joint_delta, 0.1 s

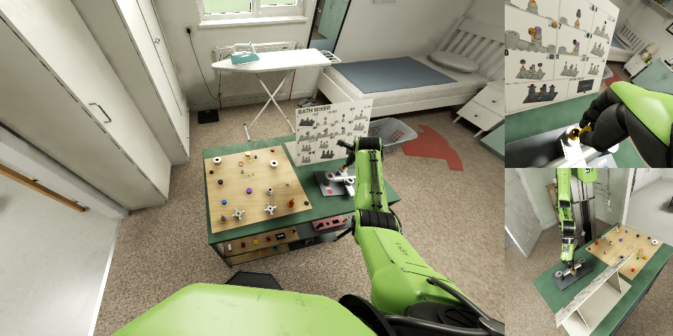R joints 37 21 61 -67 29, 657 -402 123, 0 0 -100, 80 -60 0, 4, tips 15 36 124, 24 55 126, 6 56 125, -10 42 57. Torso joints 787. Base. Camera 124 6 734, 60 5 -80, 9 -100 0

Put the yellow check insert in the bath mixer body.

R504499487511495496t501508498i499495498m500498499r500500500 B500500500
